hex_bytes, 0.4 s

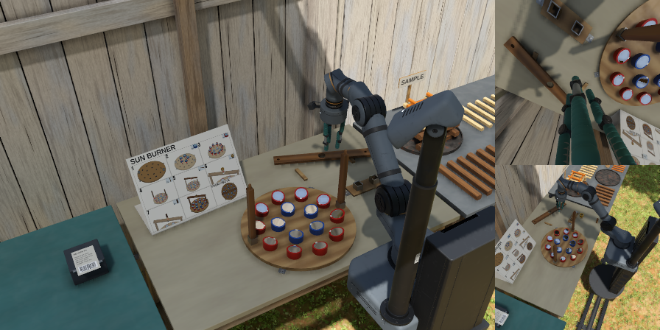R 276 1218 1671, 1 99 11, 21 10 -97, 36. Base. Camera 1409, -3 62 79, 100 4 0

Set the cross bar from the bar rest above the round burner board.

842551BD2A7886C93DC09800800800
